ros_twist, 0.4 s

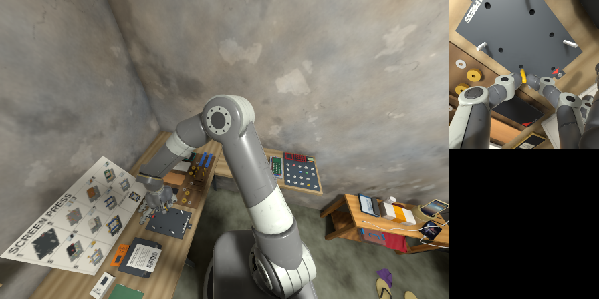R 328 441 73, -4 9 -100, -41 91 10, 4, tips 0 -15 176, 30 110 168, 0 13 178, -30 111 168. Base. Camera 19 153 832, 67 -3 -74, -5 -100 0

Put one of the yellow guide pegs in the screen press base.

twist: {linear: {x: -0.002, y: -0.005, z: -0.025}, angular: {x: -0.02, y: 0.02, z: 0.00}}
gripper: {position: 0.000}
thumb: {thumb_x: 0.000, thumb_y: 0.000, thumb_z: 0.000}
index: {index_x: 0.000, index_y: 0.000, index_z: 0.000}
middle: {middle_x: 0.000, middle_y: 0.000, middle_z: 0.000}
ring: {ring_x: 0.000, ring_y: 0.000, ring_z: 0.000}
cmd_vel: {linear: {x: 0.000, y: 0.000}, angular: {z: 0.000}}
